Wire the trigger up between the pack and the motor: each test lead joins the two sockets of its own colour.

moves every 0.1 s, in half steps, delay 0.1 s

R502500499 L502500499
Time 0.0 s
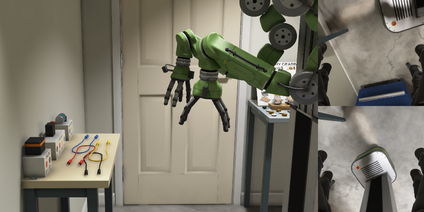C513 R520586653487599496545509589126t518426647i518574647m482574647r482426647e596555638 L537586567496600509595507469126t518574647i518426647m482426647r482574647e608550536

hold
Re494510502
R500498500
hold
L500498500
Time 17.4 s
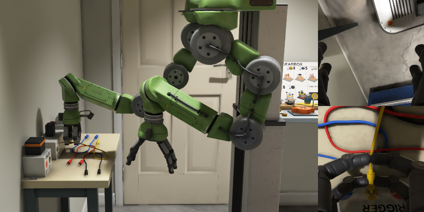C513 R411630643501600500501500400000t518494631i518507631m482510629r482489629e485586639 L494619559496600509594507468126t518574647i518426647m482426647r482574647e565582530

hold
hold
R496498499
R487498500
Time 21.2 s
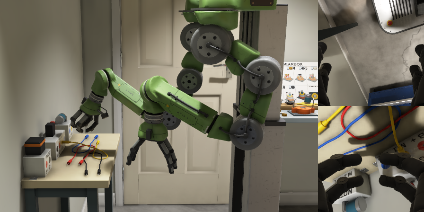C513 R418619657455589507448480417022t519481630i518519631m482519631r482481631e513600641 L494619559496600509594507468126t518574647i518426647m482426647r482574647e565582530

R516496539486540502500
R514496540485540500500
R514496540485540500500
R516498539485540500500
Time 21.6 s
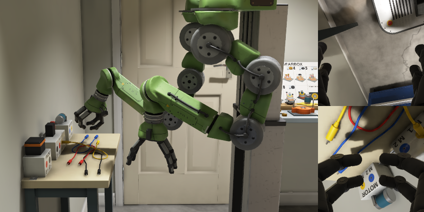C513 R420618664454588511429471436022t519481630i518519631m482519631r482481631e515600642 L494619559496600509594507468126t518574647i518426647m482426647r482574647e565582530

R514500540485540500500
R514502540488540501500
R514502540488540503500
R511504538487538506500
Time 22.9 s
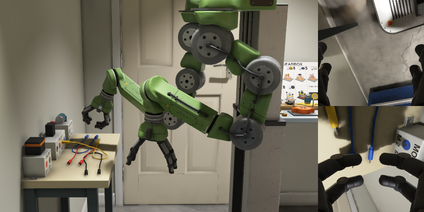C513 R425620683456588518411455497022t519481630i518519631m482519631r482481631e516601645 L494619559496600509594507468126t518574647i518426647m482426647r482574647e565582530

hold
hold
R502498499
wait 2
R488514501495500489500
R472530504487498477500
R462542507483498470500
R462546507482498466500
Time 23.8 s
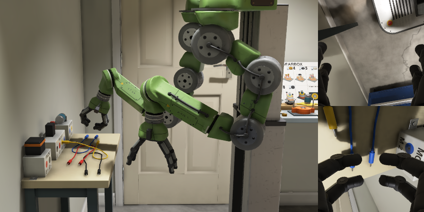C513 R424622683461590516408460498022t519481630i518519631m482519631r482481631e510599648 L494619559496600509594507468126t518574647i518426647m482426647r482574647e565582530

R470544505482498468500
R482538501486498473500
R494528500491498484500
R500520500t500503501i500497500m500497500r500503500
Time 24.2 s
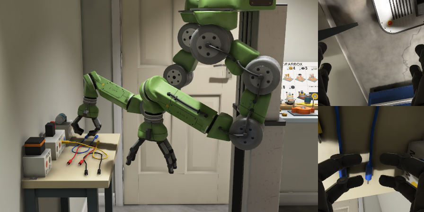C513 R416634684486599502401486501022t519481630i518519631m482519631r482481631e494591654 L493619559496600509594507468126t518574647i518426647m482426647r482574647e565582530

R502514499t500505501i500495500m500495500r500505500
R502508499t500504500i500495500m500495500r500506500
Rt500504500i500495500m500495500r500505500
Ri500495500m500495500r500505500
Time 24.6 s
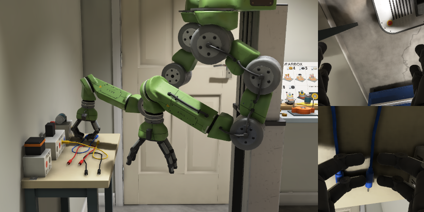C513 R416637684488599500401488500014t519485631i518515631m482515631r482485631e493590655 L494619559496600509594507468126t518574647i518426647m482426647r482574647e565582530

R502498499t500503500i500495500m500495500r500505500
Rt500504500i500495500m500495500r500505500
Rt500504500i500495500m500500499r500500499
R502500499t500504500i500495500m500500499r500500499
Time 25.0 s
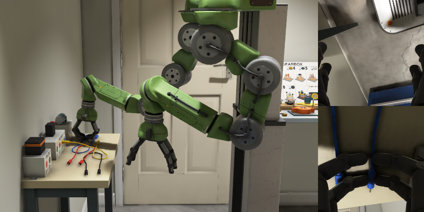C513 R416637684488599500401488500006t519488631i518510631m482512631r482489632e493590655 L494619559496600509594507468126t518574647i518426647m482426647r482574647e565582530

Rt500504500i500494500
Rt500505500i500494500
Rt500505499i500494499
Rt500503499i500498499
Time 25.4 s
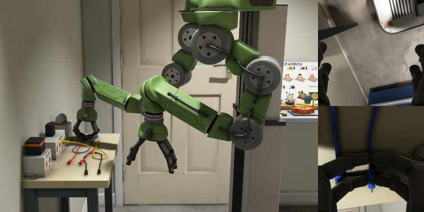C513 R416637684488599500401488500000t519493632i518506632m482512631r482488631e493590655 L494619559496600509594507468126t518574647i518426647m482426647r482574647e565582530

Rt500505496i500491494m500493497r500507497
hold
hold
R502490499t500506495i500490494r500507496
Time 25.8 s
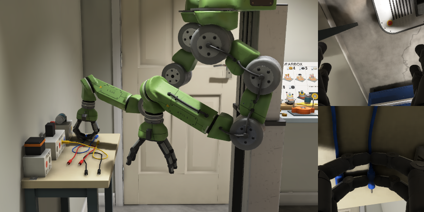C513 R416637684488599500401488500000t519493632i518506633m482511631r482489631e493590655 L494619559496600509594507468126t518574647i518426647m482426647r482574647e565582530

R504480499501498502500i500490493m500492496r500508496
R503472497504490507500t500507495i500489493r500509495
R506470492508482512500i500488493m500491495r500510495
R509470487514472519500t500508494i500487492m500490494r500511494
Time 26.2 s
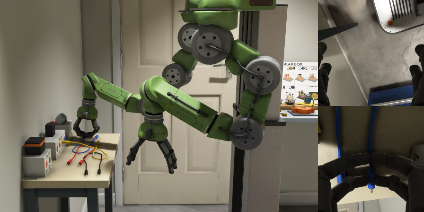C513 R416634684486599501401486497000t519493632i518506632m482511631r482489631e494591655 L494619559496600509594507468126t518574647i518426647m482426647r482574647e565582530

R511472480517466522500t500509494i500486491m500489494
R511474474521462523500t500509493i500486490m500488493r500512492
R512478471523460522500t500510493i500485490r500513492
R512482469524460518500i500484489m500487492r500514491
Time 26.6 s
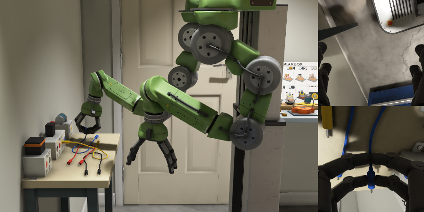C513 R418629681472596506406474476000t519493632i518506632m482511631r482489631e504596650 L494619559496600509594507468126t518574647i518426647m482426647r482574647e565582530

R513484467524462516500t500511492i500483488m500486491r500515491
R513488465524462510500m500485491
R513490465521462506500t500512491i500482487r500516490
R511492466517460501500i500481486m500484490r500517489
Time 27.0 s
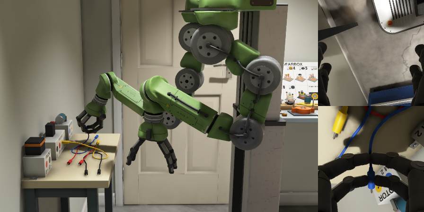C513 R420625674456589513424472442000t519493632i518506632m482511631r482489631e514600644 L494619559496600509594507468126t518574647i518426647m482426647r482574647e565582530

R509494466515460495500t500513490m500483489
R507496467512460490500i500480485m500482489r500518488
R506498465508460485500i500479484m500482488r500519487
R504500465502460479500t500514489m500481487r500520486
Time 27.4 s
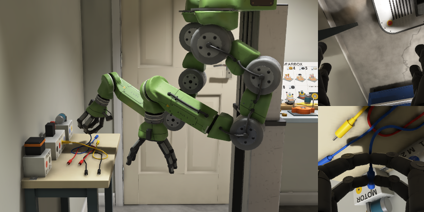C513 R422623666455589510445481419000t519493632i518506632m482511631r482489631e517601642 L494619559496600509594507468126t518574647i518426647m482426647r482574647e565582530

R501502466496458474500i500478483m500480487r500521486
R497506468491456471500t500515488i500477482m500480486
R493508469489454470500m500479486r500522485
R489514476485456469500t500516488i500476481m500478485r500523484
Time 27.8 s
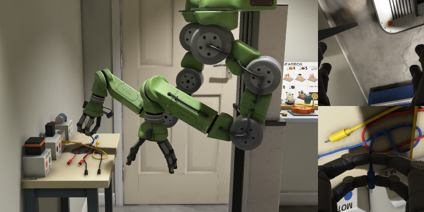C513 R422625658470595497470488405000t519493632i518505632m482511631r482489631e508597644 L494619559496600509594507468126t518574647i518426647m482426647r482574647e565582530

R485516484481460470500t500516487i500475480m500478484r500523483
R485512492482468474500t500517487i500475479m500477484r500524483
R488508495486476481500t500517486i500474478m500476483r500525482
R493504498491486492500t500518485i500473477m500476482r500525481
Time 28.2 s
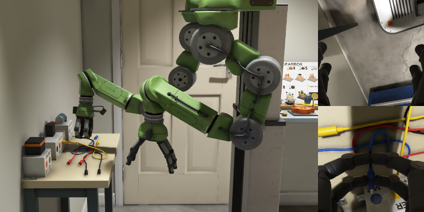C513 R420628654493598481493481402000t519493632i518505632m482511631r482489631e494590648 L494619559496600509594507468126t518574647i518426647m482426647r482574647e565582530

Rm500475481r500526480
Ri500472476
Rt500519484i500472475m500474480r500527479
Ri500471474m500473479r500528478
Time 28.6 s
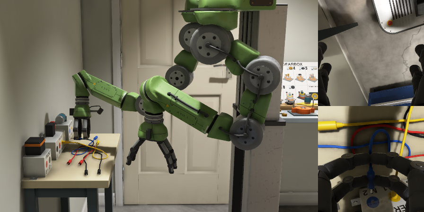C513 R419629654500597476500476403000t519493632i518506632m482511631r482489631e490587650 L494619559496600509594507468126t518574647i518426647m482426647r482574647e565582530

Rt500520483
R502498499i500470473m500472478r500529477
Rt500521482i500469472m500472477r500529476
Ri500469471m500471476r500530475
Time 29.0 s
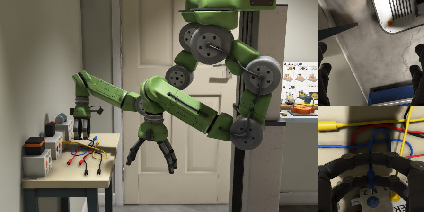C513 R419629654500597476500476403000t519494632i518506632m482511631r482489631e490588650 L494619559496600509594507468126t518574647i518426647m482426647r482574647e565582530

Rt500522481i500468470
Rt500522480i500468469m500470475r500531474
R493500498i500467468m500470474r500532473
R482502495t500523479i500467467m500469473r500532472
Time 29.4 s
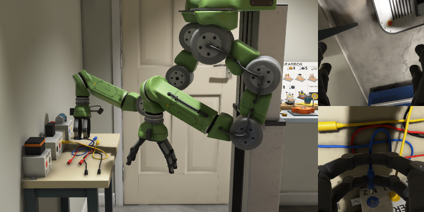C513 R419629654500597476500476403000t519494632i518506632m482511631r482489631e491588650 L494619559496600509594507468126t518574647i518426647m482426647r482574647e565582530

R475502495
R476500497i500466466m500468472r500533471
R481498499t500524478i500466465m500468471r500534470
R485498500t500524477i500465464m500467470r500534469
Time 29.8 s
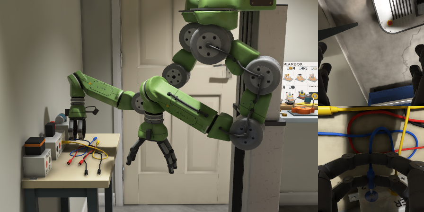C513 R414629653500597476500476403000t519494632i518506632m482511631r482489631e486585650 L494619559496600509594507468126t518574647i518426647m482426647r482574647e565582530

R485498498
R485498498
R487496500
hold
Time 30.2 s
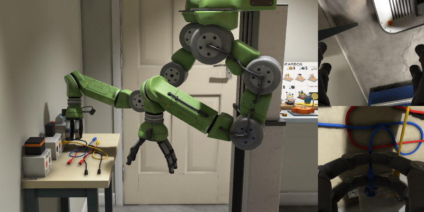C513 R410629653500597476500476403000t519494632i518505632m482511630r482488632e484583650 L494619559496600509594507468126t518574647i518426647m482426647r482574647e565582530

hold
hold
R484498501
R473498500
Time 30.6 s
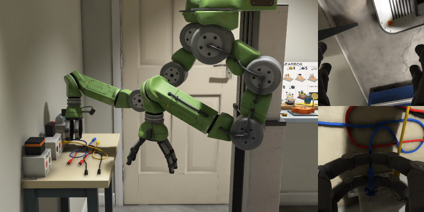C513 R410629653500597476500476403000t519494632i518505632m482511630r482489631e483583650 L494619559496600509594507468126t518574647i518426647m482426647r482574647e565582530

R471496500
R473496500
Rr500533470
R477494500
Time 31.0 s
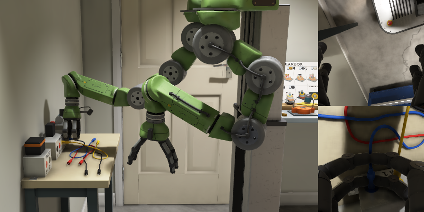C513 R408630653500597475499475403000t519494632i518506632m482510630r482490630e480581651 L495618559495600509594507468126t518574647i518426647m482426647r482574647e565582530

R487494500
R498494501
R502494499
R506494498
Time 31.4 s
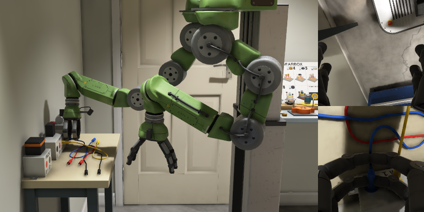C513 R408630653500597476500476403000t519494632i518506632m482510630r482490630e481582650 L494619559496600509594507468126t518574647i518426647m482426647r482574647e565582530

R502494499
R498496499
hold
hold
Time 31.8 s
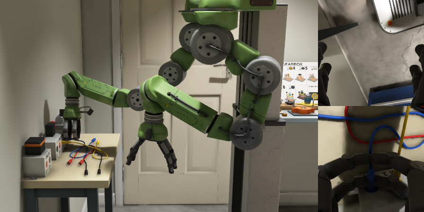C513 R408630653500597476500476403000t519494632i518506632m482510630r482490631e482582650 L494619559496600509594507468126t518574647i518426647m482426647r482574647e565582530

R498496499
hold
Rm500468471
R500498500t500517484i500474475m500475480r500526480
R502500499t500501494i500494491m500492493r500508493
R502498499t500489499i500511498m500506500r500494500
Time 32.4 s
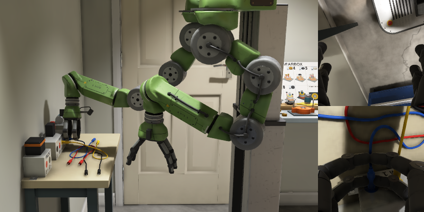C513 R408630653500597476500476403000t519493632i518506632m482510630r482490631e482582650 L494619559496600509594507468126t518574647i518426647m482426647r482574647e565582530

Rt500488499i500514499m500509500r500491500
R502496499t500489501i500515501m500510501r500491501
R502494501t500496501i500507501m500506501r500495501
R506482505i500502500m500501500r500499500
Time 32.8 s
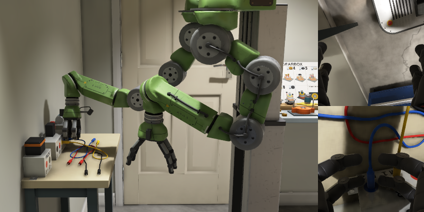C513 R408630653500597476500476403020t519482630i518517630m482518630r482482630e482582650 L494619559496600509594507468126t518574647i518426647m482426647r482574647e565582530

R510472505502500501500
R516470497508494512500
R523472487512486526500
R529476477518480534500
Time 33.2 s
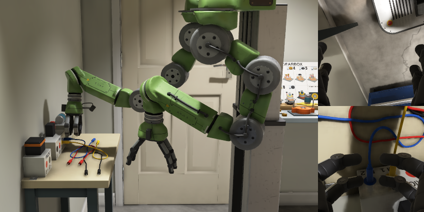C513 R410624653494598479504480402023t519481631i518519630m482519630r482481630e484583650 L494619559496600509594507468126t518574647i518426647m482426647r482574647e565582530

R531480470524474539500
R531484464526470540500
R530488462525470536500
R527488463524470531500
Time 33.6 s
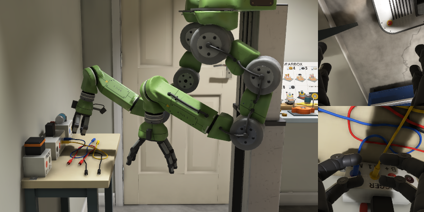C513 R416620647469595493527502404023t519481631i518519630m482519630r482481630e501594643 L494619559496600509594507468126t518574647i518426647m482426647r482574647e565582530

R527490463524468524500
R526494461522468517500
R526496461518468511500
R524494462515468508500
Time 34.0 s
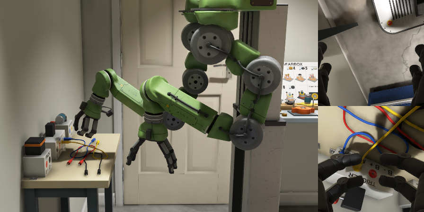C513 R421618639455589500546523414023t519481631i518519630m482519630r482481630e515599638 L494619559496600509594507468126t518574647i518426647m482426647r482574647e565582530

R522494462514468504500
R522496462513466500500
R522498462510466497500
R522498462509466495500
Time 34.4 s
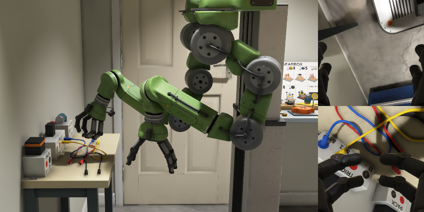C513 R425617631453588497565532431023t519481631i518519630m482519630r482481630e521600637 L494619558496600509594507468126t518574647i518426647m482426647r482574647e565582530

R522498460509466495500
R520500461507466496500
R520500461506464498500
R520502461508464500500
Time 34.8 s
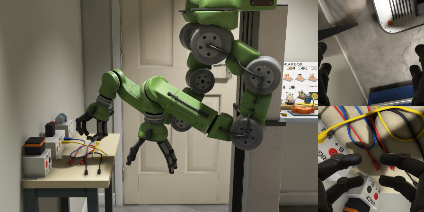C513 R430617622457590491581534452023t519481631i518519630m482519630r482481630e522600636 L494619558496600509594507468126t518574647i518426647m482426647r482574647e565582530

R520504461509466503500
R518506463510470505500
R515506466511472507500
R511508474511478507500
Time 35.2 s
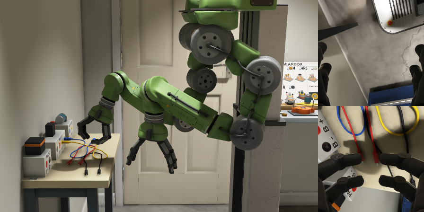C513 R433618614457590488589539476023t519481631i518519630m482519630r482481630e525600635 L494619558496600509594507468126t518574647i518426647m482426647r482574647e565582530

R507508481508484506500
R503504491
hold
R502500499
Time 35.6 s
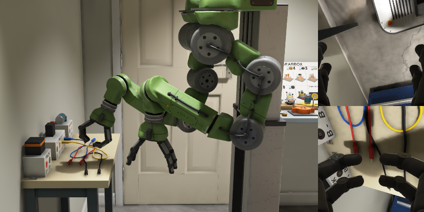C513 R434620610456589488589543487023t519481631i518519630m482519630r482481630e528600635 L494619558496600509594507468126t518574647i518426647m482426647r482574647e565582530

hold
R498502501501500498500
R488516503504500486500
R476532505508500471500
R470544505511500459500
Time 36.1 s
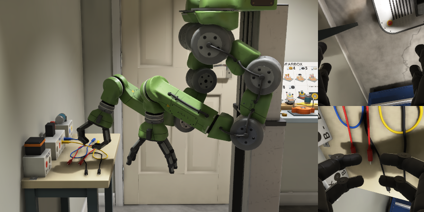C513 R433622611462592490592537487023t519481631i518519630m482519630r482481630e525600635 L494619558496600509594507468126t518574647i518426647m482426647r482574647e565582530

R468548503512500455500
R473546502512500457500
R482540501510500462500
R494532502506500477500
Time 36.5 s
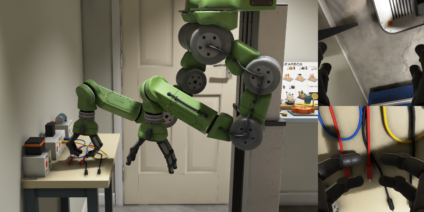C513 R427633611493600498599506489023t519481631i518519630m482519630r482481630e505594630 L493619558496600509594507468126t518574647i518426647m482426647r482574647e565582530

R501524502t500504499i500498500m500498500r500503500
R504516501t500506499i500495500m500495500r500505500
R502506499
R502504499t500503500i500495500m500495500r500504500
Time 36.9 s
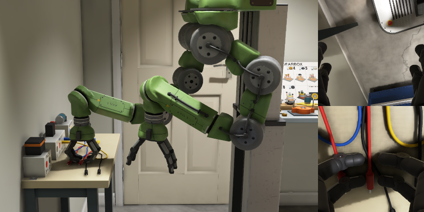C513 R427638612500600500599500489017t519484630i518517630m482517630r482484630e500592629 L494619558496600509594507468126t518574647i518426647m482426647r482574647e565582530

Rt500502500i500495500m500496500r500505500 L500500500
R501500502t500502500i500495500m500496500r500505500
Rt500503500i500495500m500496501r500505500
Rt500504500i500495500m500501501r500499500
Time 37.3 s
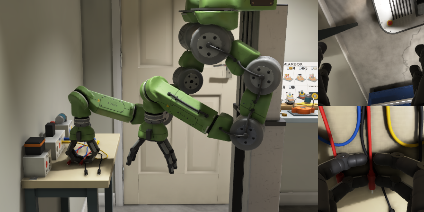C513 R427638612500600500599500489007t519488630i518511630m482513630r482489631e500592629 L494619558496600509594507468126t518574647i518426647m482426647r482574647e565582530

Rt500504500i500495500
Rt500504500i500495500
Rt500504500i500495500
Rt500499500i500495500
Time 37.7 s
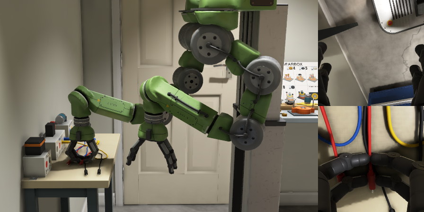C513 R427638612500600500599500489000t519491631i518507631m482513631r482487631e500592629 L494619558496600509594507468126t518574647i518426647m482426647r482574647e565582530

Rt500504496i500492495m500492496r500508496
Rt500514490i500479484m500479487r500521486
Rt500522482i500471472m500470476r500530475
Rt500524480i500469468m500469473r500532472
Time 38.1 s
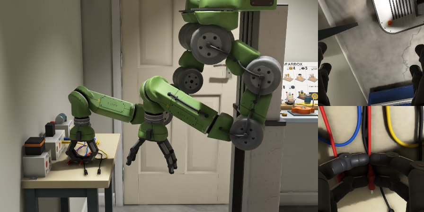C513 R427638612500600500599500489000t519491631i518505631m482511629r482489630e500592629 L494619558496600509594507468126t518574647i518426647m482426647r482574647e565582530

hold
Ri500468469
R502496501t499522482i500468470
R502488499
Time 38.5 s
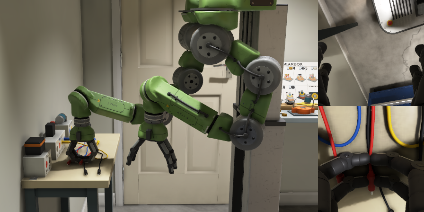C513 R427638612500600500599500489000t520492630i518505630m482511629r482490629e500592629 L494619558496600509594507468126t518574647i518426647m482426647r482574647e565582530

R500478500
R496472499499502504500t499522481i500468469
R492468500500506506500t499523480i500467468m500469473
R492464500498508509500
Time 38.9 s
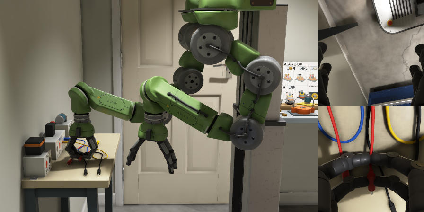C513 R426633612498600500599502488000t519493631i518506631m482511629r482490629e500592629 L494619558496600509594507468126t518574647i518426647m482426647r482574647e565582530

R492462502497510511500
R491462505498514513500
R491460505498516515500
R491460505494518516500
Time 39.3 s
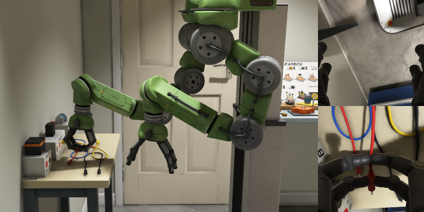C513 R424626612489599499597511479000t518493630i518506631m482511629r482490629e500591629 L494619558496600509594507468126t518574647i518426647m482426647r482574647e565582530

R492462507493520519500
R493462511493522519500
R493462512493522519500
R494462514489522520500
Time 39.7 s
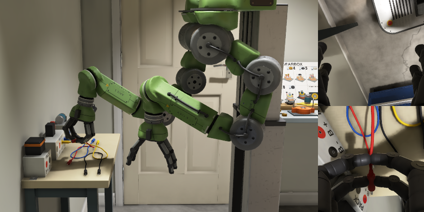C513 R421617614475597497591522464000t518493630i518506631m482511629r482490629e503592630 L494619558496600509594507468126t518574647i518426647m482426647r482574647e565582530

R495464518489524520500
R497468524489526518500
R498476530486528517500
R500486535486530515500
